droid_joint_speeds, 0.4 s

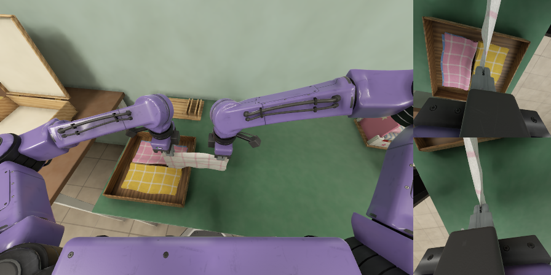R joints 124 27 61 120 -46 -78 18, 379 -50 201, 1 0 -100, 100 -9 1, 2. L joints 83 49 100 124 -50 -120 20, 395 133 201, 0 1 -100, -100 9 0, 2. Torso joints 758. Base. Head 0 55. Camera 121 1 683, 57 0 -82, 0 -100 0

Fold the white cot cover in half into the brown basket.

[0.00, 0.00, 0.00, 0.00, 0.00, 0.00, 0.00, 0.96, 0.00, -0.01, 0.00, -0.01, 0.00, 0.00, 0.00, 0.96, 0.000, -0.025, -0.001, 0.199, 0.00, 0.00]
